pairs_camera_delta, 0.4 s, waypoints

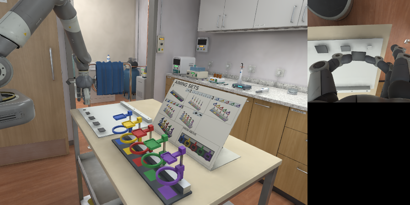R -428 1 1169, -3 95 31, -47 -29 83, 33, tips 0 -30 158, 30 99 174, 0 26 160, -30 101 174. Base. Camera 431, 5 -96 -29

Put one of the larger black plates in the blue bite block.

position x=+59 y=+6 z=-76 rotation rx=+1.9 ry=+16.5 rz=+3.3 grip=-15 thumb thumb_x=+0 thumb_y=+6 thumb_z=-2 index index_x=+0 index_y=-4 index_z=+2 middle middle_x=+0 middle_y=-8 middle_z=-3 ring ring_x=+0 ring_y=-1 ring_z=+0 | base forward=-1 left=+0 turn_left=+0.0
